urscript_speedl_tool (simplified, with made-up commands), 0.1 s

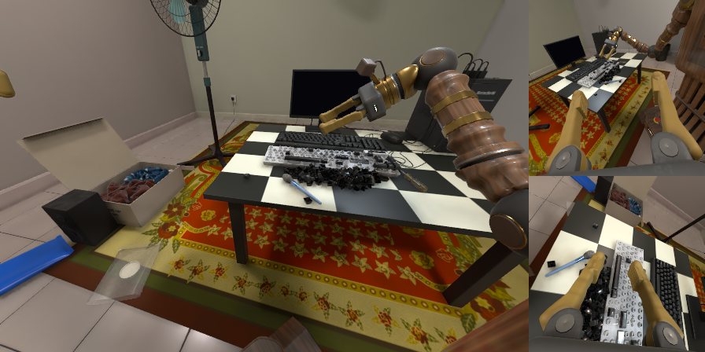R 162 125 463, -77 56 30, 21 -22 95, 39. L -298 9 183, 93 13 36, 37 -12 -92, 100. Camera 700, 0 53 85, 100 0 0

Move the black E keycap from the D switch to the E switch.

right: speedl(in_tool([-0.015, 0.134, 0.197, 0.17, -0.35, 0.16]), a=5)
right: rq_move(178)
left: speedl(in_tool([0.000, 0.000, 0.000, 0.00, 0.00, 0.00]), a=5)
left: rq_move(0)
